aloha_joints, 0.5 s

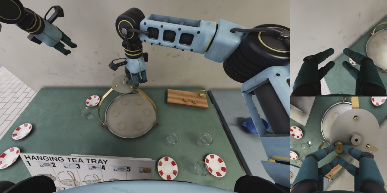R joints 106 7 -94 77 -74 91 -140, 468 39 300, 0 0 -100, 87 50 0, 17, tips 19 -16 130, 19 17 131, -19 6 126, -19 -5 126. L joints 103 67 -79 103 77 -79 81, 579 327 409, 64 0 -77, -54 -71 -45, 21, tips 19 18 131, 19 -18 131, -19 -18 131, -19 18 131. Torso joints 682. Base. Head 0 52. Camera 129 2 635, 61 0 -79, 0 -100 0
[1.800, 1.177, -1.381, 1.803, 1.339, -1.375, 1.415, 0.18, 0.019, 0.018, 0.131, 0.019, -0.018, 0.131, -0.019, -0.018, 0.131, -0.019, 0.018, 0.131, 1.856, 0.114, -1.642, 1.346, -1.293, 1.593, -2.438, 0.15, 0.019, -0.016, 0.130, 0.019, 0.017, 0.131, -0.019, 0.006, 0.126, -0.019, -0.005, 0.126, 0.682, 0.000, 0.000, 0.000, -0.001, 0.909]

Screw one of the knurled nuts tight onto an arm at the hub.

[1.801, 1.177, -1.380, 1.802, 1.340, -1.376, 1.414, 0.18, 0.019, 0.019, 0.131, 0.019, -0.019, 0.131, -0.019, -0.019, 0.131, -0.019, 0.018, 0.131, 1.943, 0.124, -1.726, 1.427, -1.193, 1.528, -1.286, 0.02, 0.018, -0.005, 0.127, 0.019, 0.001, 0.124, -0.019, 0.003, 0.125, -0.019, -0.002, 0.126, 0.682, 0.000, 0.000, 0.000, -0.001, 0.909]
